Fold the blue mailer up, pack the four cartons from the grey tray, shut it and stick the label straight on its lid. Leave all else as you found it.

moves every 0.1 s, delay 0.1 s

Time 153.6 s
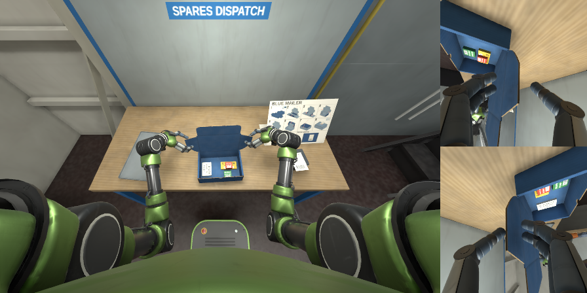C558 R541672365432571520472500404027t500478646i512521647m488521647e559658256 L456672360565571528460500592057t500537645i512464647m488464647e445659248 E500558

Rt500505500i500495500m500494500 Li500505500m500505500
Rt500506500i500495500m500494500 Lt500495500i500505500m500505500
Rt500505500i500495500m500494500 Lt500495500i500505500m500505500
Rt500506500i500495500m500494500 Li500505500m500505500
Rt500506500i500495500m500494500 Lt500495500i500505500m500505500
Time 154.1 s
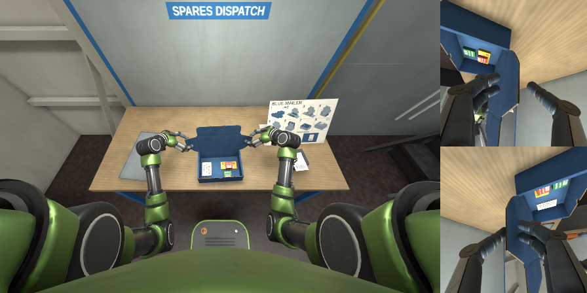C558 R541672365432571520472500404012t500485646i512514647m488513647e559658256 L456672360565571528460500592043t500530645i512470647m488470647e445659248 E500558

Rt500506500i500495500m500494500 Lt500495500i500505500m500505500
Rt500501500i500495500m500499499 Li500505500m500505500
Ri500495500 Lt500495500i500505500m500505500
Rt500504498i500499499m500495498 Lt500495500i500505500m500505500
Rt500512495i500495497m500489496 Li500505500m500505500
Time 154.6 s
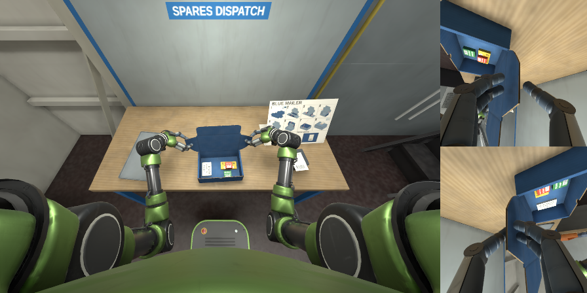C558 R541672365432571520472500404004t500489646i512507647m488511647e559658256 L456672360565571528460500592029t500524645i512477647m488477647e445659248 E500558

Rt500518492i500490495m500484494 Lt500496500i500505500m500505500
Rt500520490i500488494m500482492 Lt500496500i500505500m500505500
Ri500488494m500482492 Lt500496500i500505500m500505500
Lt500496500i500505500m500505500
Lt500496500i500506500m500505500
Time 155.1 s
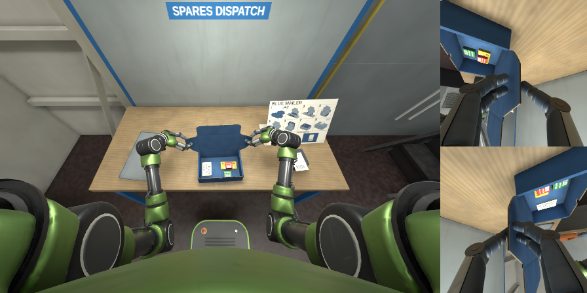C558 R541672365432571519472500404000t500492645i512506645m488510647e559658256 L456672360565571528460500592016t500517645i512484647m488484647e445659248 E500558

Lt500496500i500506500m500505500
Lt500496500i500506500m500505500
Lt500496500i500506500m500505500
Lt500498500i500505500m500501500
Lt500495498i500504498m500505498
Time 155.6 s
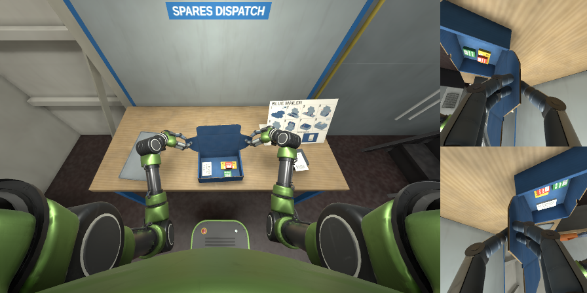C558 R541672365432571519472500404000t500492645i512506645m488509647e559658256 L456672360565571528460500592004t500512646i512492647m488490647e445659248 E500558

Lt500488494i500508495m500511495
Lt500482490i500512492m500516492
Li500511494
Lt500484492i500512495m500515493
hold
